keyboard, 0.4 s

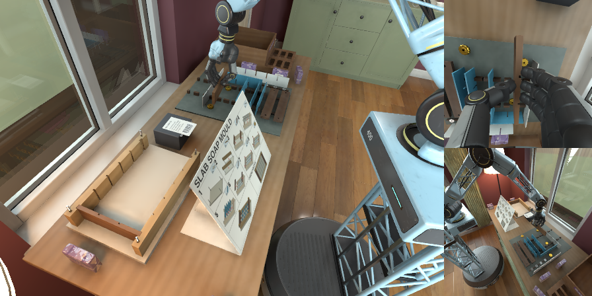R 23 570 962, -9 100 3, -95 -9 28, 6, tips 0 -16 175, 30 13 177, 0 13 178, -30 14 177. Base. Camera 726, 4 72 70, 100 -6 0

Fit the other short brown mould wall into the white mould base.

> a36 r15 s71 q15 x6
